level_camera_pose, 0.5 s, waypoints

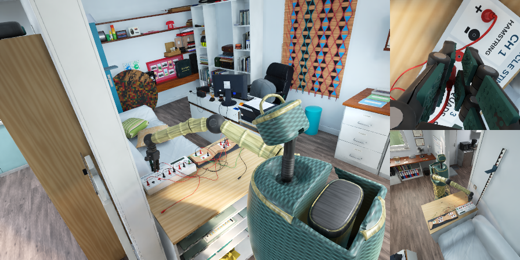R -414 954 1243, -5 100 -8, -77 1 64, 11. Base. Camera 1954, -6 48 88, 99 13 0
R397739561495600492423501564011 B500500500

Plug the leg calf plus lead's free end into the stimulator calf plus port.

R396746565512597519412501548000
